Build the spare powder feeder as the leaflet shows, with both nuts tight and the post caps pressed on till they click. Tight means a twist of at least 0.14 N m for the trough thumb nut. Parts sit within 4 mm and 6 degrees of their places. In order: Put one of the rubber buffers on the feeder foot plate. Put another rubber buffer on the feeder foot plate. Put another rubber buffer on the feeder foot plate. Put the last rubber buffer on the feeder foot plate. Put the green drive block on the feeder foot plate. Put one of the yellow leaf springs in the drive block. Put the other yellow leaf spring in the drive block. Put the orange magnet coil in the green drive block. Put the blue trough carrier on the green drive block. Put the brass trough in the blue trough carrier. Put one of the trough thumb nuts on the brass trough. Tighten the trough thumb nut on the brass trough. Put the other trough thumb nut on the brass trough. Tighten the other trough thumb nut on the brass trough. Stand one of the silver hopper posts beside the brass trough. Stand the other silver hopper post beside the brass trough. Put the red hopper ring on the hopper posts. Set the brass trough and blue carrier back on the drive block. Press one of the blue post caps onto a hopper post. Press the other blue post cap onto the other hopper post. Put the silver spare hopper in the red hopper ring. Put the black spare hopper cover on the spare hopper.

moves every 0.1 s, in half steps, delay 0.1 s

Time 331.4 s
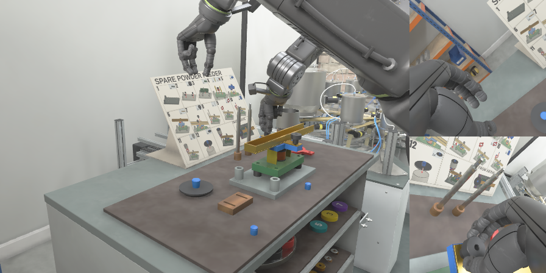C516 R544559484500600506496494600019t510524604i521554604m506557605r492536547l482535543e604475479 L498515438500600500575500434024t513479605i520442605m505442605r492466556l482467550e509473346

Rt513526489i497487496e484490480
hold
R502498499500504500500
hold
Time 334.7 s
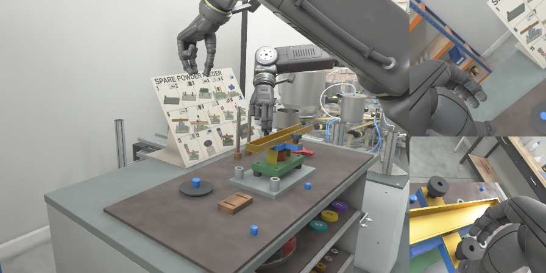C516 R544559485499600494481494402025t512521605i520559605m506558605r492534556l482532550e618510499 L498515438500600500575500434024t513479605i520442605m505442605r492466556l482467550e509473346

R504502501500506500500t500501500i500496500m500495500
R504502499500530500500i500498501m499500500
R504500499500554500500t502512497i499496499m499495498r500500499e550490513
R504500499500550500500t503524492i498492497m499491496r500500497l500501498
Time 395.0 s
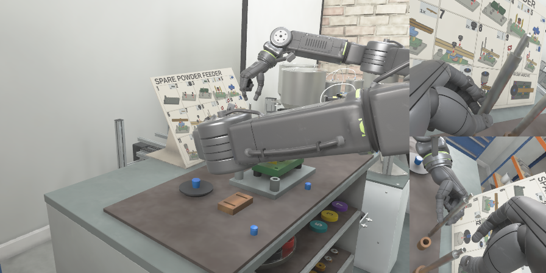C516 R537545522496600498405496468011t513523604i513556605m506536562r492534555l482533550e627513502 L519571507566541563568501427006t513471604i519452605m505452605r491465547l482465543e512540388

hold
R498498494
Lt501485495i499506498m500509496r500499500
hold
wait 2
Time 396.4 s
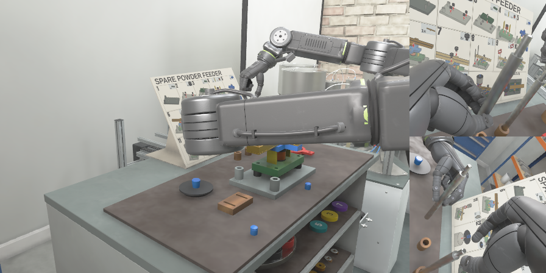C516 R537545522496600498405496468011t513523604i513556605m506536562r492534555l482533550e626513502 L520562494570545555561502420006t513471605i519452605m506452605r491464547l482465543e503531378

L509480408500526500500
L509482408500526500500e485528425
L509482408500526500500e488524429
L509484410500526500500t502484495m498509495e491520432
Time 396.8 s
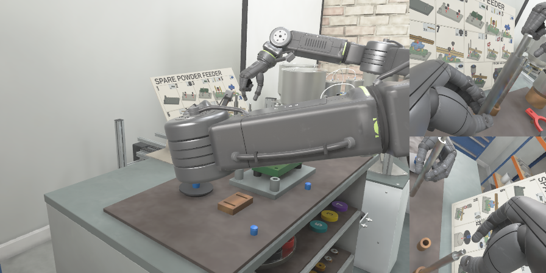C516 R536545522496600498405496468011t513523604i513556605m506536562r492534555l482533550e626513502 L521559480577546545550502413006t513471605i519452605m506452605r491464547l482465543e500534365

L509490416502524499500e495522439
L507494425502520499500e499522446
L505504440502516499500e501520460
L503508453500512500500e502520472
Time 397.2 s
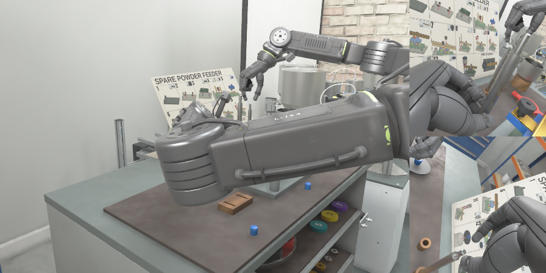C516 R536544522496600498405496468011t513523604i513556605m506536562r492534555l482533550e626513502 L522558468581546537541503409006t514471605i519452605m504453604r491464547l482465543e499536357

Re493494498 L502508470e502514487
R501498498 L502504485500506500500e503510495
Lt500484494i500506498
hold
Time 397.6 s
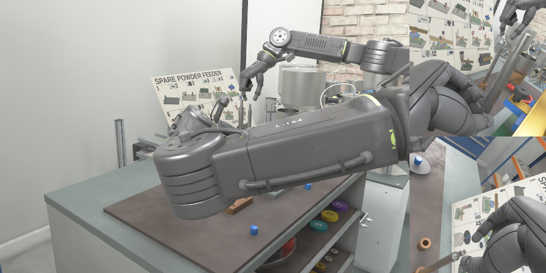C516 R536545521496600498405496468011t513523604i513556605m506536562r492534555l482533550e626512502 L522559464582546533536503407006t514471605i519452605m504453604r491464547l482465543e499538353

hold
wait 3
L501500498
hold
hold
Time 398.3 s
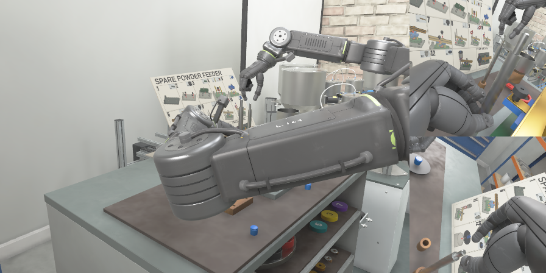C516 R536544521496600498405496468011t513523604i513556605m506536562r492534555l482533550e626512502 L522559464583546533536503407006t513471605i520452605m504453604r491464547l482465543e499539353

hold
L501500498502500499500
L501502498504500499500
L499506498508500500500
L499508498508500500500t499485494
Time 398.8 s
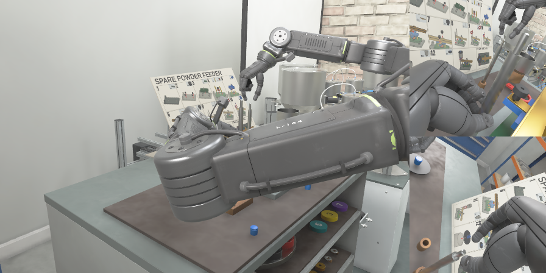C516 R536544521496600498405496468011t513523604i513556605m506536562r492534555l482533550e626512502 L522560464583545533536503407006t513471605i520452605m504453604r491464547l482465543e500540352

L501508498508500500500
L501506498
L501504498504500499500
hold
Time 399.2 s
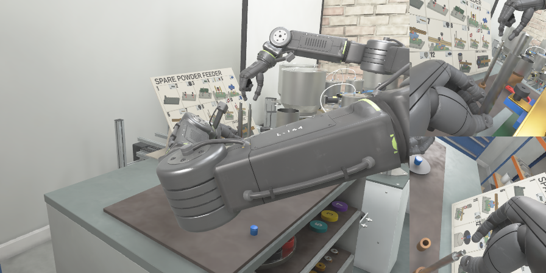C516 R536544521496600498405496468011t513523604i513556605m506536562r492534555l482533550e626512502 L522561464583543535536507407006t513471604i520452605m504453604r491464547l482465543e501543352

hold
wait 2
L503498497
hold
L503502497501500502500
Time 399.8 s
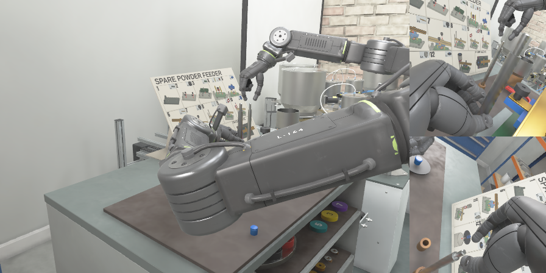C516 R536544521496600498405496468011t513523604i513556605m506536562r492534555l482533550e626512502 L522562464583543536536508407006t513471604i520452605m504453604r491464547l482465543e501543352

L501504498
L501508498
L501508498
L501508498
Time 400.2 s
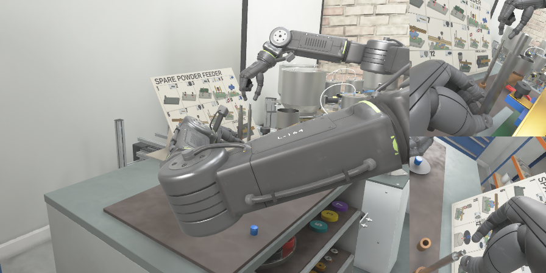C516 R536544521496600498405496468011t513523604i513556605m506536562r492534555l482533550e626512502 L522563464583543536536508407006t513471604i520452605m504453604r491464547l482465543e501544352

hold
L501502498
hold
hold
hold
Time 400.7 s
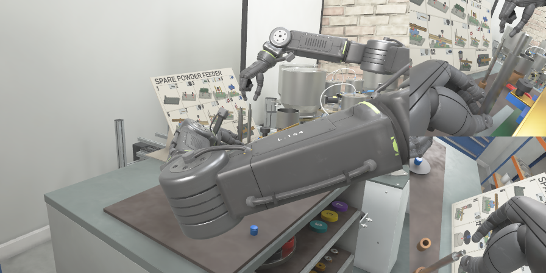C516 R536544521496600498405496468011t513523604i513556605m506536562r492534555l482533550e626512502 L522564464583543536536508407006t512471604i520453605m504453604r491464547l482465543e501544352

L502504499
L502508499
L502514499i498507498
L501516498
L501518498
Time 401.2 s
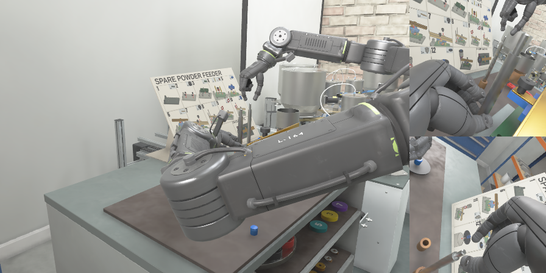C516 R536544521496600498405496468011t513523604i513556605m506536562r492534555l482533550e626512502 L522566464583543536536508407006t512471604i520453605m504453604r491464547l482465543e502546352

L501518498
L501516498
L501512498
L501508498
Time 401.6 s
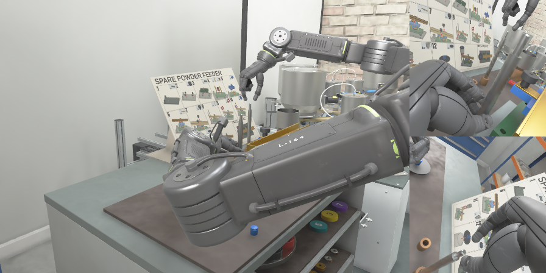C516 R536544521496600498405496468011t513523604i513556605m506536562r492534555l482533550e626512502 L522569464583543535536508407006t512471604i520453605m504453604r491464547l482465543e503548352

hold
hold
R501514498 Lt500488496i499505498m501506497
R501528496 Lt500496499i500502499m500502499
R503542495 L502498499t500501500i500499500m499500500
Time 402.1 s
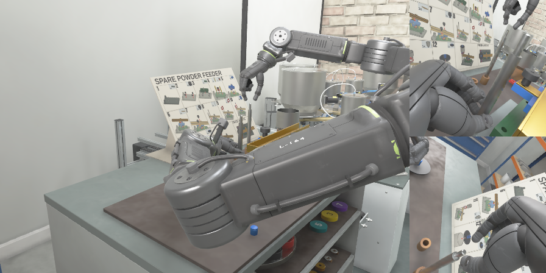C516 R536545521496600498405496468011t513523604i513556605m506536562r492534555l482533550e626513502 L522569464583543536536508407006t513472604i520453605m505453604r491464547l482465543e503548352

R503544497 Lt500501500i500499500m499499500
R503542497 Lt499502500i500498500m500498500
R501538498 L499496496t499502500i500498500m500497500
R501526498 L485488490t500505500i500493500m500494500r500501501l500500501
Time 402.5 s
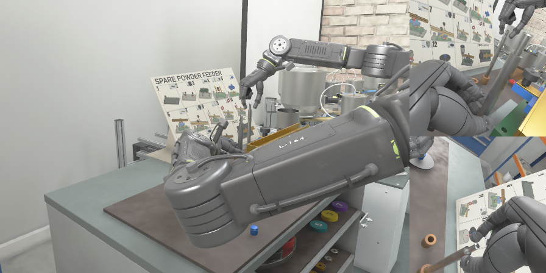C516 R537553521496600498405496468011t513523604i513556605m506536562r492534555l482533550e627516502 L522569464583543536536508407010t513474605i520451605m504451604r491464547l482465543e503548352

R501514498 L465480481t500505500i500492500m500493501
L450470473499498502500m501494501r500502505l501502504
L446466466496500507500r500501504l501503504
L457464458491498519500l501501504e479448471
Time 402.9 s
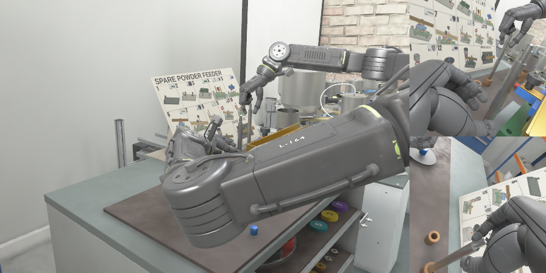C516 R536555521496600498405496468011t513523604i513556605m506536562r492534555l482533550e627517502 L517566461582544536536508407023t512479605i520443605m505443605r492466550l482466545e502546350

L470466453487498533500r500500502l500500503
L483468449483498542500
L489470447482500547500r500500502
L493472446483500549500l500500501
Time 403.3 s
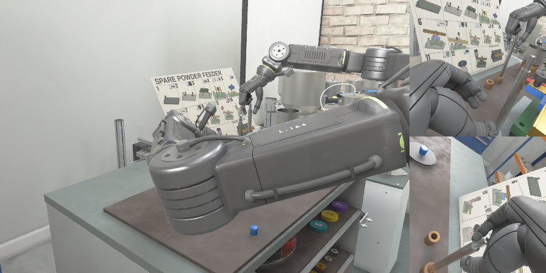C516 R536555521496600498405496468011t513523604i513556605m506536562r492534555l482533550e627517502 L511562454573560533536507407024t512479605i520442605m505443605r492466553l482467549e498534342

L495474447481500549500r500500502
L495474447481498549500
L496474449480498547500
L496474449480498547500r500500501
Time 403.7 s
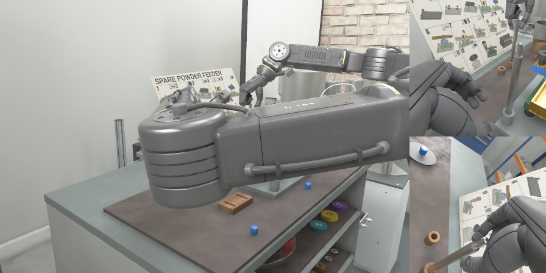C516 R536555521496600498405496468011t513523604i513556605m506536562r492534555l482533550e627517502 L509558445553581526535508406024t512479605i520442605m505443605r492466555l482467549e497523336

L496474449481500549500
L496474449481500549500
L496474449481500549500e505460480
L496476449482498547500
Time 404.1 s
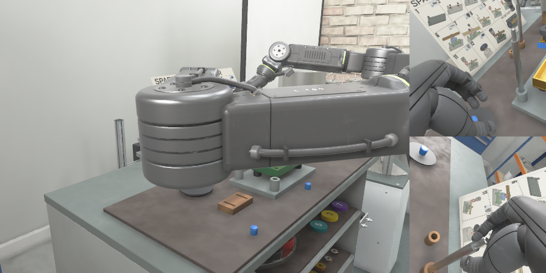C516 R536555521496600498405496468011t513523604i513556605m506536562r492534555l482533550e627517502 L508555437528594517533507406024t512479605i520442605m505443605r492466555l482467550e497517331

L496476451482498545500
L498482459485498540500
L499484467486500531500
L501490481491500519500
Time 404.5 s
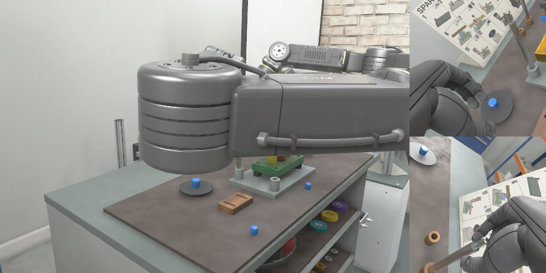C516 R536555521496600498405496468011t513523604i513556605m506536562r492534555l482533550e627517502 L506552429507599510533507406024t512479605i520442605m505443605r492466555l482467550e498513329

hold
L501498496
hold
hold
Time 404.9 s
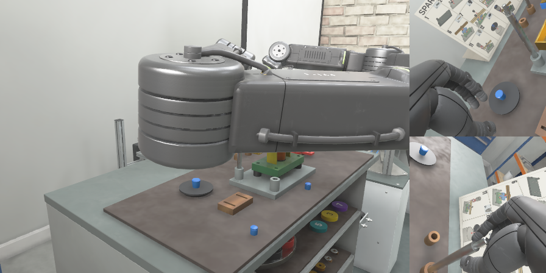C516 R536555521496600498405496468011t513523604i513556605m506536562r492534555l482533550e627517502 L505551427498600506532506406024t512479605i520442605m505443605r492466555l482467550e498512328

hold
hold
hold
R504498499
hold
hold
R502500499
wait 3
